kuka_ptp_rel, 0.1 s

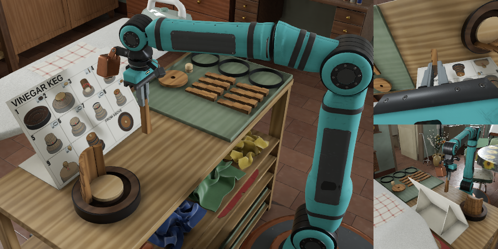R joints -19 -2 97 -1 85 12, 609 187 208, 0 -1 -100, -12 99 -1, 10. Camera -172 965 938, 49 -63 -60, -79 -62 0

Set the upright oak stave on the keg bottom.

PTP_REL {A1 -1.77, A2 0.36, A3 -0.33, A4 0.30, A5 0.04, A6 -2.58}
GRIP(0.1)
